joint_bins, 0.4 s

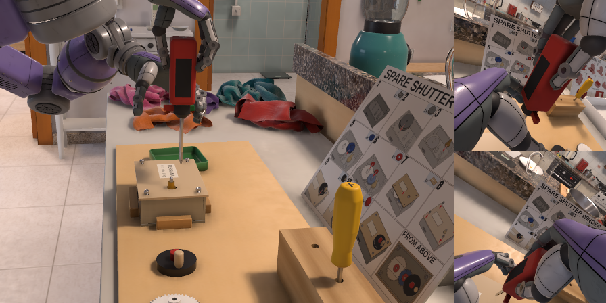R joints 140 25 -81 104 -106 96 -100, 522 -7 281, -2 2 -100, 100 -4 -2, 36, tips 15 20 124, 22 71 126, 4 71 125, -12 71 122. L joints 73 40 -36 127 55 -59 81, 497 -5 202, -3 -84 -54, -100 4 -1, 87, tips 15 3 125, 21 -99 125, 4 -97 126, -13 -97 122. Torso joints 353. Base. Camera 414 -905 445, 19 92 -33, 98 -19 3

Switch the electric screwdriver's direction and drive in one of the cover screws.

128 128 128 128 128 128 128 54 128 128 128 128 128 128 128 128 128 128 128 128 134 128 130 116 139 130 118 224 128 128 128 128 130 128 128 128 128 128 128 128 128 128 128 128
